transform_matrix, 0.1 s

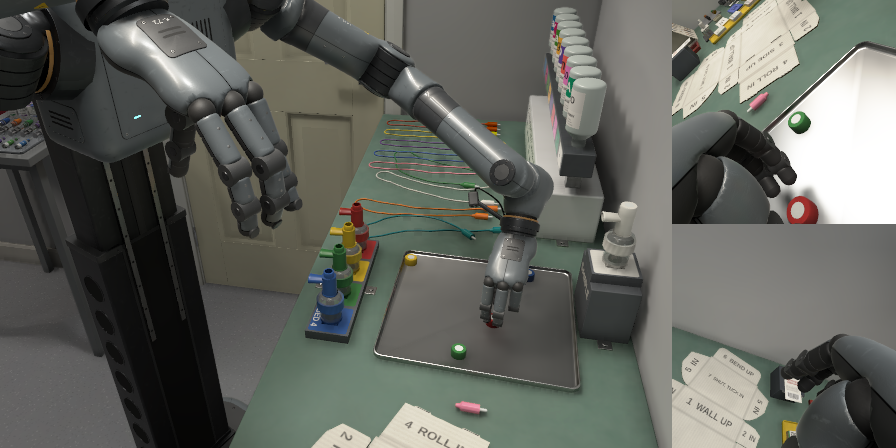R 516 -253 507, 0 0 -100, 100 0 0, 96, tips 17 -13 122, 29 106 123, 6 107 125, -18 107 121. L 565 260 40, 0 0 -100, -26 97 0, 33, tips 17 -22 123, 26 -71 124, 6 -72 125, -13 -41 67. Base. Camera 851 -529 729, -53 66 -53, 79 61 -4
right matrix: 0.001 1.000 -0.001 0.516 1.000 -0.001 0.001 -0.253 0.001 -0.001 -1.000 0.507; gripper: 0.096; thumb: 0.017 -0.013 0.122; index: 0.029 0.106 0.123; middle: 0.006 0.107 0.125; ring: -0.018 0.107 0.121
left matrix: -0.966 -0.260 0.001 0.565 -0.260 0.966 0.000 0.260 -0.001 0.000 -1.000 0.040; gripper: 0.033; thumb: 0.017 -0.022 0.123; index: 0.026 -0.071 0.124; middle: 0.006 -0.072 0.125; ring: -0.013 -0.041 0.067
base: 0.000 0.000 0.000

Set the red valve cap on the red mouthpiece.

right matrix: 0.001 1.000 0.000 0.516 1.000 -0.001 0.001 -0.253 0.001 0.000 -1.000 0.507
left matrix: -0.966 -0.259 0.000 0.564 -0.259 0.966 0.001 0.260 -0.001 0.001 -1.000 0.026; gripper: 0.034; thumb: 0.017 -0.022 0.124; index: 0.026 -0.072 0.124; ring: -0.013 -0.040 0.066
